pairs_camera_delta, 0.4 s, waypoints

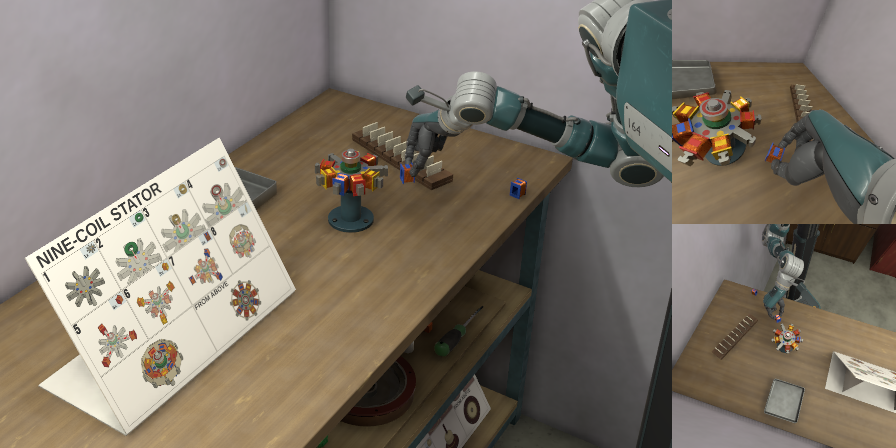R 146 -114 1873, -31 84 45, -21 -52 83, 10, tips 15 28 124, 16 61 125, 7 45 63, -10 42 56, -22 42 51. Base. Camera 1858, -1 -83 -55

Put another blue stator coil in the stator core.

position x=-21 y=-4 z=-12 rotation rx=+0.1 ry=+6.5 rz=+4.3 grip=-10 thumb thumb_x=+2 thumb_y=+15 thumb_z=-4 index index_x=+2 index_y=-15 index_z=-5 middle middle_x=+0 middle_y=+0 middle_z=+0 ring ring_x=+0 ring_y=+1 ring_z=+0 little little_x=+0 little_y=+0 little_z=+0 | base forward=+0 left=+0 turn_left=+0.0
